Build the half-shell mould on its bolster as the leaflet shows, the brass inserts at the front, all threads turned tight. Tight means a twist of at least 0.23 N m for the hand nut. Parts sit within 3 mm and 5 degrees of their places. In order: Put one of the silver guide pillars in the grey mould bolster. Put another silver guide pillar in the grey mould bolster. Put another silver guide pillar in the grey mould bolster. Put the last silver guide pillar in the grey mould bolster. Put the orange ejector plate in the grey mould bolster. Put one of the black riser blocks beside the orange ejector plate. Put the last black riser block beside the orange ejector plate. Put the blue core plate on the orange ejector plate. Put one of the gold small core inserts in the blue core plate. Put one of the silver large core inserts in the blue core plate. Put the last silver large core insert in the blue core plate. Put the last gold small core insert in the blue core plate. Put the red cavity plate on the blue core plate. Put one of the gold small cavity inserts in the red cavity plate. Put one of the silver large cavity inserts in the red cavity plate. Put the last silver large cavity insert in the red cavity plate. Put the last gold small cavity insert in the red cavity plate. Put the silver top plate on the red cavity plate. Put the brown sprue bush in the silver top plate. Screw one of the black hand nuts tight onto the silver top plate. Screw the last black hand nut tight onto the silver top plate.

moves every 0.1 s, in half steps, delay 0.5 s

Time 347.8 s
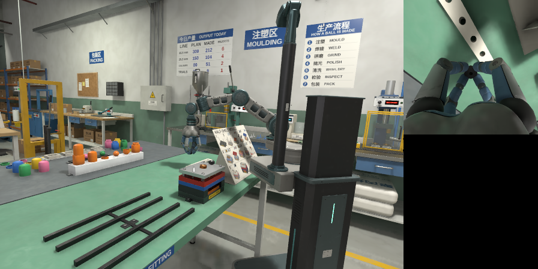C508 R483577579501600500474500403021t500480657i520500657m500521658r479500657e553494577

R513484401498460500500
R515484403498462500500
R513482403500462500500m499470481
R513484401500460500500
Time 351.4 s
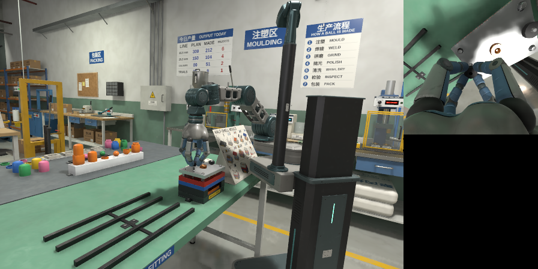C508 R494565475500600501593500463021t500480657i520500657m500521658r479500657e548494524

Ri474499485m498469480r527499484
Ri474499485m498469480r527499484
R500502500i474499485m498469480r527499484
R500508500i474499485m498469480r527499484
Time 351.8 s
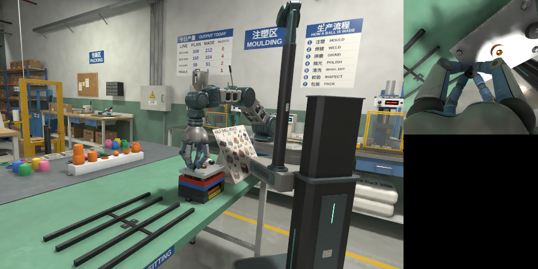C508 R494567475500600501593501463021t500480657i520500657m500521658r479500657e548495523

R500512500i474499485m498469480r527499484
R500514500i474499485m498469480r527499484
R500510500500524500500i474499485m498469480r527499484
R500504500500568502500i474499484m498469480r527499484
R500504500500604502500i473499484m498469480r528499484
R500504500498616500500i473499484m498468480r528499484
R498504500498618500500i473499484m498468480e496508501
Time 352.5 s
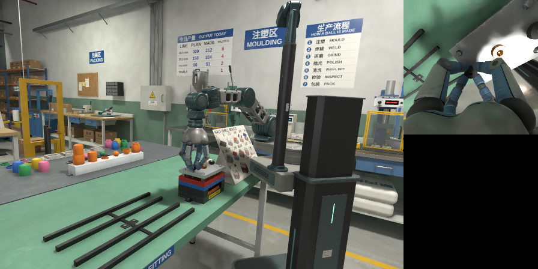C508 R495569475500600501593501463021t500480657i520500657m500521658r479500657e548496523

R498504500500618500500i473499484m498468480r528499483
R498504500500618500500i473499484m498468480r528499484
R498504500500616500500i473499484m498468480r528499484
R498504500500616500500i473499484m498468480r528499484e500508502
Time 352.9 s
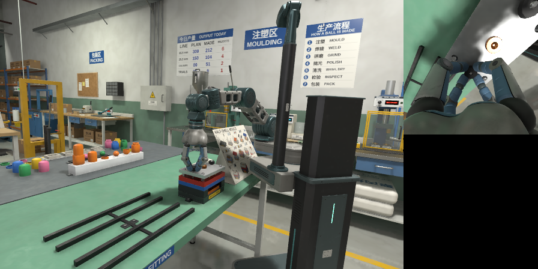C508 R495569475499600500554501416021t500480657i520500657m500521657r479500657e548496523

R498504500500618500500i473499484m498468480r528499484
R498504500500618502500i473499484m498469480r528499484
R498504500500618502500i473499484m498468480r528499483
R498504500498618502500i473499484m498469480r528499483e500508502
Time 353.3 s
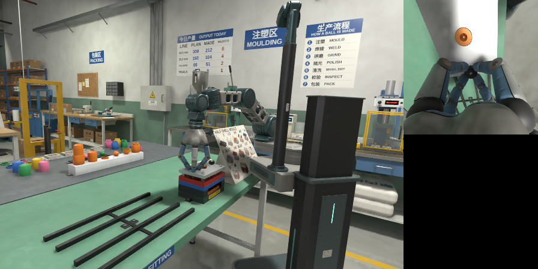C508 R495569475500600501484500401021t500480657i520500657m500520657r480500657e548496523

R498504500498618500500i473499484m498468480r528499483
R498504500500616500500i473499484m498468480r528499483
R498504500500616500500i473499484m498468480r528499483
R498504500500618502500i473499484m498468480r528499483e500508502
